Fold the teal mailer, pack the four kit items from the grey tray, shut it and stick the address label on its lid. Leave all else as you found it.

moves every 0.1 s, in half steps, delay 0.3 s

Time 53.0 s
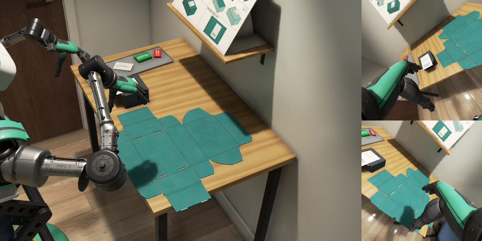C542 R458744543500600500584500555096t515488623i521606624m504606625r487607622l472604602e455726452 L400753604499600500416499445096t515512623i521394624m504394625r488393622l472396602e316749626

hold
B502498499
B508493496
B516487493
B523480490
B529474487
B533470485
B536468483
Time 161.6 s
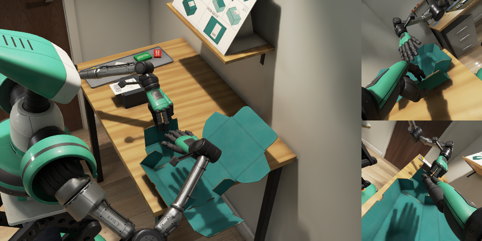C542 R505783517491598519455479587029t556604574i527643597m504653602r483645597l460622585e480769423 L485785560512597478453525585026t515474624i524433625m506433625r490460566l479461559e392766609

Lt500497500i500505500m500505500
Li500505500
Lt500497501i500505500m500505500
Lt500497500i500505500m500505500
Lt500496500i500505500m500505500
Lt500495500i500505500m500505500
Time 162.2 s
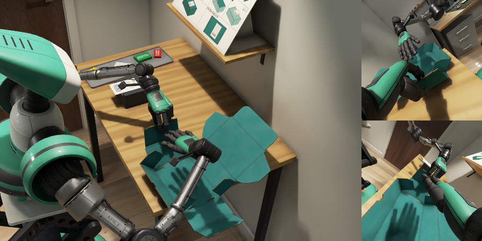C542 R505783517491598519455479587029t556604574i527643597m504653602r483645597l460622585e480769423 L485786560512597477453526585019t515471624i524438625m506437625r490460566l479461559e392767609

Li500506500m500505500
Lt500496500i500506500m500505500
Lt500495500i500505500m500505500
Lt499495500
Lt500499499m500501499
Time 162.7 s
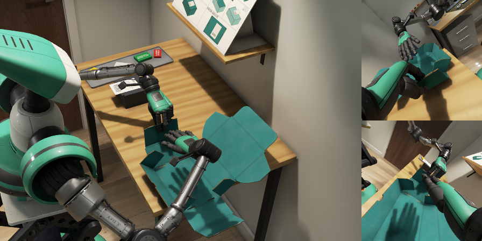C542 R505783517491598519455479587029t556604574i527643597m504653602r483645597l460622585e480769423 L485786560512597477453525585005t516466624i524446626m506445625r490460566l479461559e392767609

Lt501488496i498507497m499505497r500500499l500500499
Lt503477490i496512494m499510494r500500497l501500497
L498500501t504470486i496515493m499514492
L491500513i496515493r500500497l501499497
L485498528r500500497l501500497
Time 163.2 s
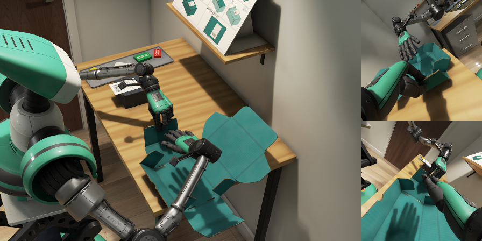C542 R505783517491598519455479587029t556604574i527643597m504653602r483645597l460622585e480769423 L485786560512597478453525585000t515462624i523449625m506449625r490460565l479461558e392767609

L481498534t503471486l500500498
L480500535500502500500r500500497l500500498
L480500535
L481500534r500499497l500499498
L481500534500502500500
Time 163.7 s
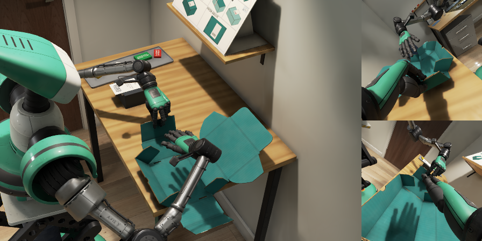C542 R505783517491598519455479587029t556604574i527643597m504653602r483645597l460622585e480769423 L481786566512597477454526585000t516462624i527451625m503450624r490460560l479461554e388765611

L480500535
L480498535i492515493m502513492r499499499l500499499
L481500534
L481500534
L481500534501502502500r500499499l500499499e482484509
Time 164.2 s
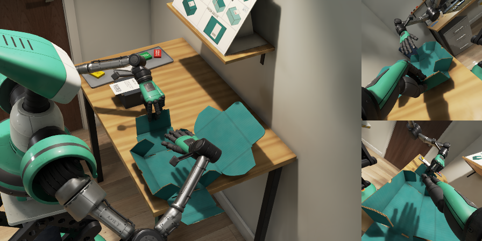C542 R505783517491598519455479587029t556604574i527643597m504653602r483645597l460622585e480769423 L476786576512597477455526585000t516462624i526451625m503450625r490459557l479459552e381764613

L481498534
L482498536500502500500
L480500535
L480500532
L488500520
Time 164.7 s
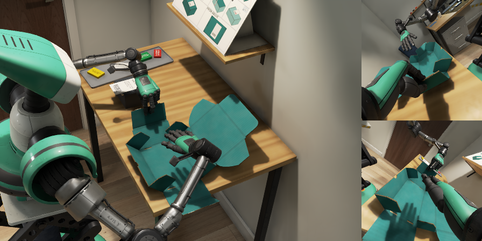C542 R505783517491598519455479587029t556604574i527643597m504653602r483645597l460622585e480769423 L471786585512597477456526586000t515462624i524450625m504450625r490458556l478458551e377760615

Lt502477490i496512494m501511494r500499500
Lt500492497i498504498m501503498
Lt500501500i500499500m499500500r500501500
Li500499500m497498500r500501500
L500500500t500501500i500498500m499498500
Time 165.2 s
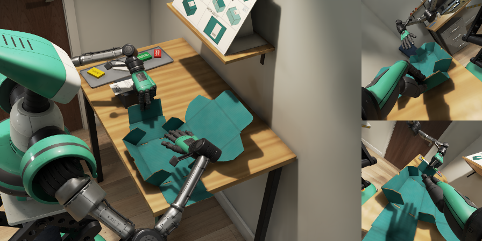C542 R505783517491598519455479587029t556604574i527643597m504653602r483645597l460622585e480769423 L469786589512597477456526586000t516463624i525450625m508450625r490457556l478458551e374759615

Lt500501500i500498500m499497500
Lt500505500i500493500m499494500r500500501l500501501
Lt500511500i500486501m500488501r500502503
Li500486500m501488500r500501506l501502505
Lt499504500i499491500l501501503
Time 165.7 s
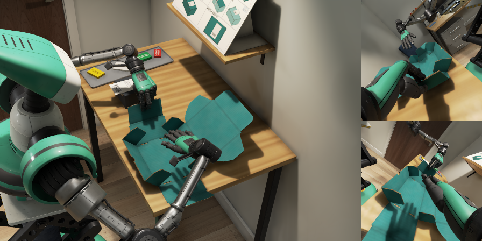C542 R505783517491598519455479587029t556604574i527643597m504653602r483645597l460622585e480769423 L469786589512597477456526586005t516466624i525446625m505445625r490458556l478458551e374759615

Lr500500503l501501506
Lm501499500r500500502
L500494500r500500502l500501504
L496472506r500500502
L493450513r500500502
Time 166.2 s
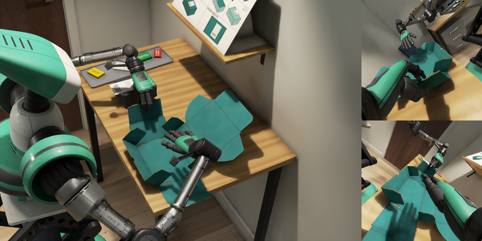C542 R505783517491598519455479587029t556604574i527643597m504653602r483645597l460622585e480769423 L469786589512597477456526586026t515474624i524433626m506433625r490460563l479460558e374759615

L492438515r500500502
L491440513
L496462509
hold
L500500500
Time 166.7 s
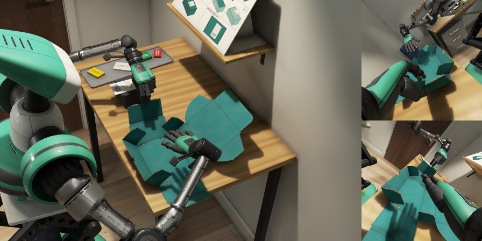C542 R505783517491598519455479587029t556604574i527643597m504653602r483645597l460622585e480769423 L467774592512597477456526586025t515473624i524433626m506433625r490460566l478461560e375756617

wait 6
Rt503498501i499499502m500499501
Rt519481512i496491510m500482514r500491508l501499502
Rt521453530i492479518m500429521r502450523l502483513
Rt499425544i490472520m501399489r505408503l511440515
Rt456411539i493474515m502417459r507411463l517421485
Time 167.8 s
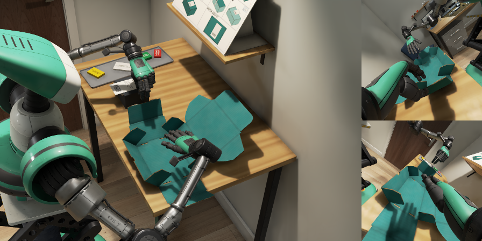C542 R505783517491598519455479587030t558603575i526643598m504652603r483645598l460622585e480769423 L467772593512597477456526586025t515473624i524433626m506433625r490460566l478461560e375755617

Rt446430521i497482509m502463457r506449451l514441462
Rt457463505m501492479l511477464
Rt480481497m501498493l505498485
Rt490492498m500500495r500500494l502500494
R497500504t495495498l501501496 L499500498t500499500i500501500
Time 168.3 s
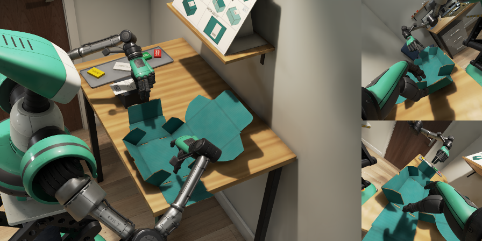C542 R505783517491598519455479587062t530499626i516608622m506544581r490540575l477539571e480769423 L467772593512597477456526586025t515473624i524433626m506433625r490460566l478461560e375755617

R481504534492502497500r500500498l500500498 L498498479509502500500
R462508575483502493500r500500499l500500499 L496494457519502502500
R448512598478504488500r500500499 L494496445524502504500
R446514601478504488500 L494500443524502504500
R449534590484504490500 L491512437519502502500
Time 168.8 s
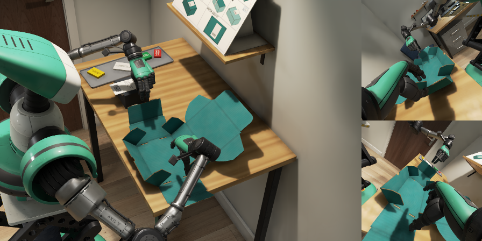C542 R503784522492599515456483588072t515488623i516606623m506544575r490540567l479539560e482769430 L467772590511598481457522587024t515473624i524433626m506433625r490460566l478461560e375755617

R458560577487502493500 L489520434513502500500
R465578560 L488530432511500499500e497504499
R471584548496500497500 L487534435510500497500
R481574530 L489538447508500498500
R493556513 L493538463505500497500
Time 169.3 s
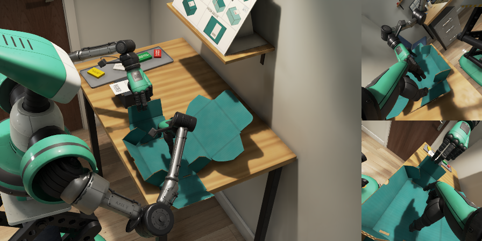C542 R490794545500600499457501590072t515488623i516606623m506544575r490540566l479539560e484772449 L464775574509600499458505590024t515473624i524434626m506433625r490460566l478461560e377755617

R501538502 L496536479504500496500
R500526500 L496536488502500495500
R500520500 L498534496502500495500
R500520500 L497534499502500495500
R499520498 L497534499502500495500
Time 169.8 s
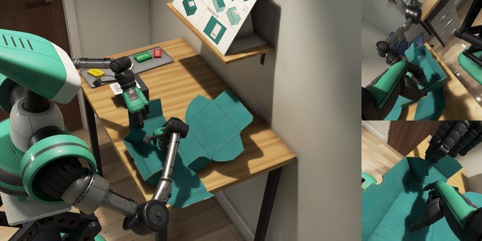C542 R487810550501600497457503590072t515488623i516606623m506544575r490540566l479539560e481776451 L463785564511599506457500590024t515473624i524434626m506433625r490460566l478461560e375758616

R499524498i499500500 L498532501502500495500
R499526498 L501522502
hold
hold
Rt501502501
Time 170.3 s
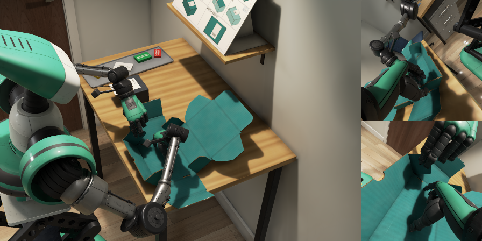C542 R487812550501600500457500590073t515487622i515606623m506544575r490540566l479539560e480777451 L462794563516598507457500590024t515473624i524434626m506433625r490460566l478461560e372759615

hold
Ri501500500
hold
Rt502502500i501499500 L505500506
Ri501498501
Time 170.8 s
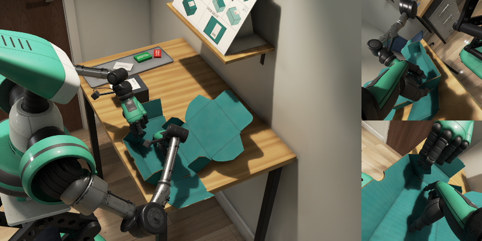C542 R487812550501600500457500590073t514487623i515606623m506544575r490540566l479539560e480777451 L462794563516598507457500590024t515473624i524434626m506433625r490460566l478461560e372759615

Rt502503501i501496501
Ri501494502
Ri501493502
Rt502504501i501492503
Rt502505501i501491503 Lt500495500i500506500m500504501
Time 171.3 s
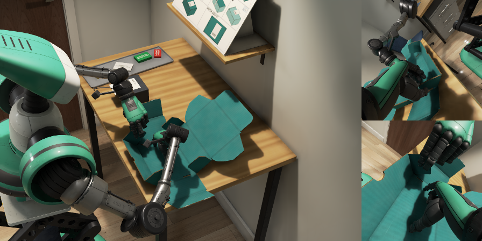C542 R487812550501600500457500590073t515486622i515605623m506544575r490540566l479539560e480777451 L462794564516598507457500590024t515473624i524434626m506433625r490460566l478461560e372759615

Ri501490503
Rt501506501i500489502 Li500506500m500505500
Lt500496500i500506500m500506500
Ri500488503 Lt500496500i500506500m500506500
Ri501487504 Lt500496500i500507500m500506500
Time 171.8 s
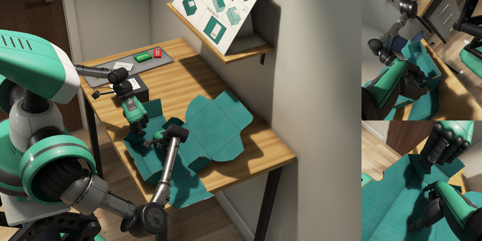C542 R487812550501600500457500590073t515487622i515605624m506544575r490540566l479539560e480777451 L462794564516598507457500590014t515468624i524440626m506438626r490460566l478461560e372759615

Ri501486504 Lt500495500i500507500m500506500
Lt500495500m500506499
Lt500495500m500505499
R501526497 Lt501491497i498507498m500504498r500500499l500500499
Lt502481492i496511495m499507495r500500497l501500497
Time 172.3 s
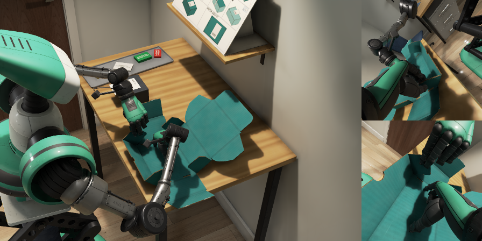C542 R487812550501600500457500590073t515487622i515605624m506544575r490540566l479539560e480777451 L462794564516598507457500590001t515463625i524448626m506447626r490460566l478461560e372759615

Lt504472487i495516493m499512493
L511502504499500503500i496515493r500500497l501499497
L523504506498500505500t504473487i497516493m498512494r500500497l501499497
L535508512496500509500
Rt501506502 L539514516494500514500r500500497l500500498
L539518519491500518500
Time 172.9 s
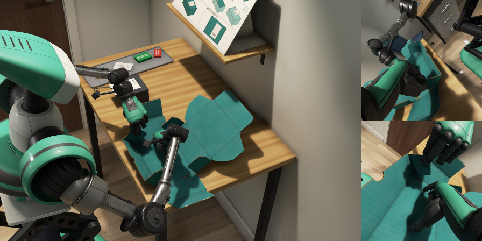C542 R487812550501600500457500590073t515487622i515604624m506544575r490540566l479539560e480777451 L463795564515599507457500590000t515461624i524449626m509448625r490460562l479461556e374760615

L538520517490500521500m497514492r500499497l500500498
Rt501506501 L536524518492500520500
L535526516493500517500
L527522513495498512500m500513492r499499498l500499499
L515512508
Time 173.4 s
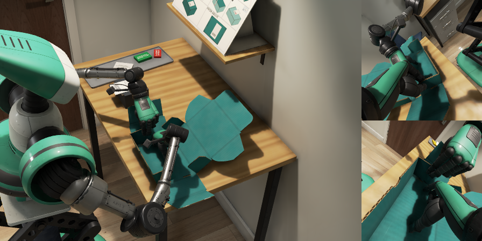C542 R487812550501600501457500590073t515486622i515604624m506544575r490540566l479539560e480777451 L472798567499600499457500590000t515461624i521449626m506447626r490459558l479460553e387765611

Rt500505501
L509508504502500499500t502473487m503512493r500498499l500499499
Rt501505501
hold
Lt501472487i499514494
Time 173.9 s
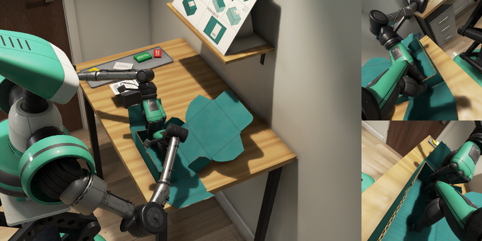C542 R487812550501600500457500590072t515487622i514604624m506544575r490540566l479539560e480777451 L475801568492600496457500590000t515462624i521450625m502449625r490458556l478459552e392766610

hold
Ri502487503 Lt500472488i497512495
Li493510496
R504506491i502487503
R509468482 Lt498472487i495513494
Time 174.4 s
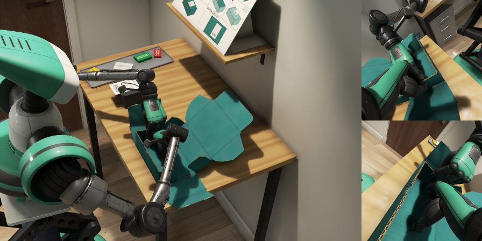C542 R487812550501600500457500590072t515487622i515604624m506544574r490540566l479539560e480777451 L475801569492600496458500591000t516462624i527451625m502449625r490457556l478458551e392766610

R513430473497500499500t501502501
R513408469502500499500t500497500i500504499e524466477
R515416454509500500500i499512497 Li498515493m504514492
R519430436521498501500t500497500i499512497
R524440423530498501500i499508498
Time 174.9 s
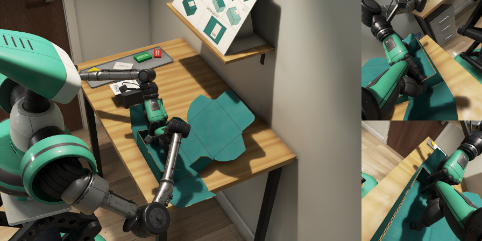C542 R489799545501600500457501590063t516491623i517593627m506544574r490540566l479539560e483773447 L476801569492600496457500591000t514461624i521450626m501448625r490457556l478458551e392766610

R526444418533498499500 Li502517493m502513493
R528456426532496502500
R529476443533494503500
R531498460533494503500 Lt500473488i499515494m496510495
R534516474533494503500
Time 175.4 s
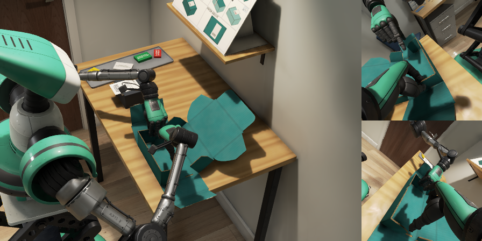C542 R495783528501597525455478587072t515488623i515606624m506544574r490540566l479539560e479771424 L476801569492600496457500590000t513461624i520450626m509449625r490457556l478458551e392765610

R536528482534494505500 Li498514494m497511494
R535530485534494505500 Lt501473487i497513494m500512493
R528524488524496504500
R515514495512498501500
R504504500503500501500
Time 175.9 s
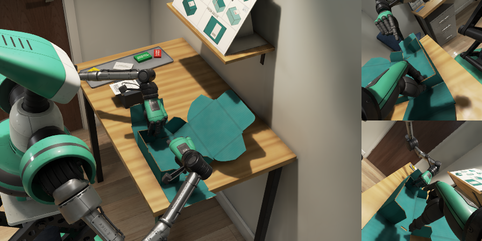C542 R503785521496584554452451573072t515488623i515606624m506544574r490540566l479539560e470776417 L476801569492600496457500590000t512461624i522450625m505448625r490457556l478458551e392765610

R500500500 Lt501474488i499515494
hold
hold
Lt501473488i494509496
R500502500
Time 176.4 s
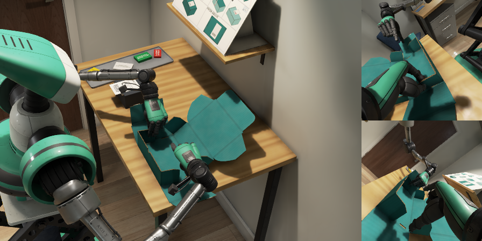C542 R505787520495581558452447570072t515488623i515606624m506544574r490540566l479539560e468778417 L476801569492600496457500590000t513461624i527451625m509448625r490457556l478458551e392765610

hold
Lt503473488i496510496m496513493
R503500501
hold
Lt505473487i497511495
Rt517511503i501507497m500500505r500500501
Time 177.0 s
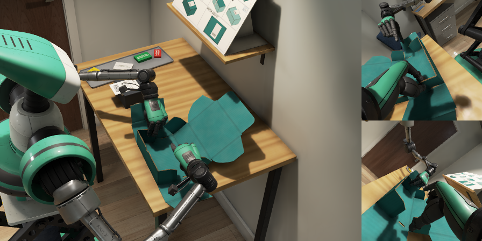C542 R505787520495581558452447570072t515488623i515606624m506544574r490540566l479539560e468778417 L476801569492600496457500590000t512461624i523451625m509448625r490457556l478458551e392765610

Rt546537497i504518491m498511532r500498514l500499504
Rt558567480i509531480m497554550r496524546l496507529
Rt538585460i509531477m498598527r493575548l487541544 Lt505473488m496514492
Rt497580455i507521482m500596493r493604512l478575524
R500500500t481551469i503508492l485574496
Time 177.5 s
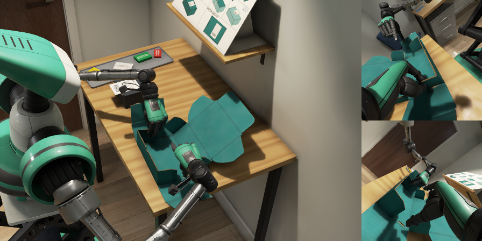C542 R505787520495581558452447570057t549510624i518616619m505547597r490538576l479538563e468778417 L476801569492600496457500590000t513461623i525451625m509448625r490457556l478458551e392765610

Rt482524484i501504496l494541484
Rt491507496i500500499m501504495r500509491l501513489
R500508500t494502500l501504495
R500544500500504500500i500500499m500501499l501504496 Lt507473488
R498582501500506500500i501505494
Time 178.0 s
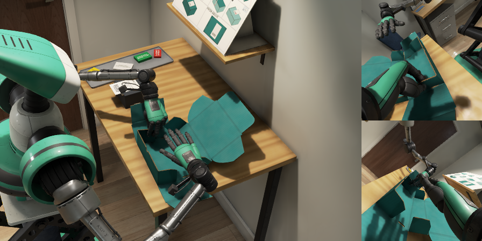C542 R505787520495581558452447570029t559602574i526640601m504653603r483644599l459619589e468778417 L476801569492600496457500590000t513461624i525451625m507447625r490457556l478458551e392765610

R496588500500506500500t500501500i501506493
R497574499500506500500
R498554501e487510500
R499538503
R499528503
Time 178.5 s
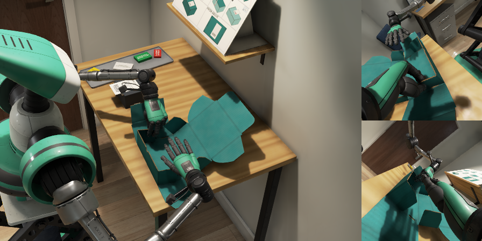C542 R505804520497581558455447572029t556604575i526640601m504654602r483645597l460623585e462783417 L476801569492600496457500590000t513461624i525451625m507447625r490457556l478458551e392765610

R500522504
R500520504 Lt508472487
R500518504t502498503
Rt503497503
Rt502496505
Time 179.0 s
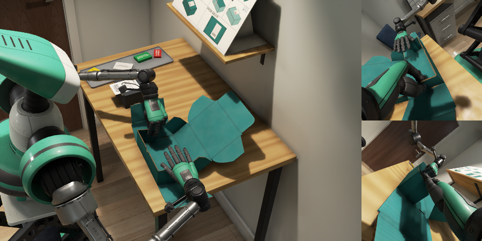C542 R504809521497581559456446572026t554606571i526640601m504654602r483645597l460623585e461784418 L476801569492600496457500590000t513461624i525451625m506447625r490457556l478458551e392765610

Rt501496506 L503502501
Rt501496506
L501502502
Rt503495506
Rt504494507 Lt508476490i496510496m499513493
